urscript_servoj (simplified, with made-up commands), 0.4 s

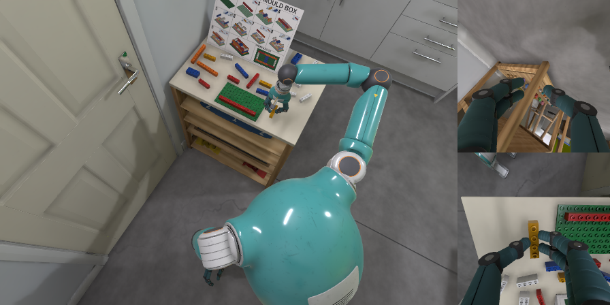R joints 126 85 -88 115 102 -81 21, 487 -247 833, 2 2 -100, 82 57 3, 10, tips 0 -13 144, 12 14 146, -12 14 146. L joints 48 16 -123 29 -78 50 -41, 7 320 234, -68 31 -66, 1 -90 -43, 30, tips 0 24 146, 12 -23 147, -12 -23 147. Torso joints 317. Base. Camera 25 257 1828, 35 -21 -91, -48 -88 2
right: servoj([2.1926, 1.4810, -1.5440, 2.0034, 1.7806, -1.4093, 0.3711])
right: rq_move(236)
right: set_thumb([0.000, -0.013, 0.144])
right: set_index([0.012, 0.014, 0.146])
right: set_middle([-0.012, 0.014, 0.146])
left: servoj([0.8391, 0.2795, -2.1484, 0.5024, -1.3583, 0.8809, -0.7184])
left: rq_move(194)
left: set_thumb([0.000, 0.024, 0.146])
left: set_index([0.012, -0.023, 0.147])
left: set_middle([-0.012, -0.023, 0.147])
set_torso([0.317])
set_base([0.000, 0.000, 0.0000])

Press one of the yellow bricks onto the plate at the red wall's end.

right: servoj([2.1895, 1.2961, -1.5452, 1.7490, 1.7708, -1.3997, 0.3609])
right: rq_move(255)
right: set_thumb([0.000, 0.008, 0.133])
right: set_index([0.012, -0.003, 0.139])
right: set_middle([-0.012, -0.004, 0.138])
left: servoj([0.8423, 0.2832, -2.1509, 0.5111, -1.3604, 0.8787, -0.7120])
left: set_thumb([0.000, 0.024, 0.145])
left: set_index([0.012, -0.023, 0.146])
left: set_middle([-0.012, -0.023, 0.146])
set_base([0.000, 0.000, -0.0001])
